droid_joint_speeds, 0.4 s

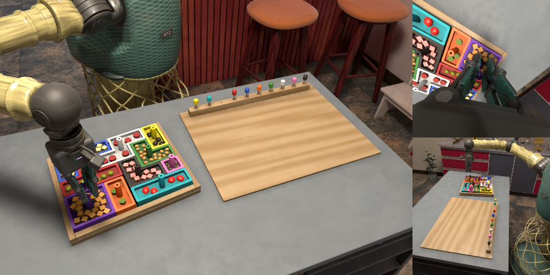R joints 143 84 45 107 -85 -95 26, 600 -605 124, 2 -2 -100, -9 -100 2, 14. Torso joints 560. Base. Camera 1127 -778 748, -49 53 -69, 73 69 2

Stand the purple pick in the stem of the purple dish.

[-0.01, 0.01, -0.02, 0.00, -0.01, 0.03, 0.00, 0.94, 0.000, 0.000, 0.000, 0.000]
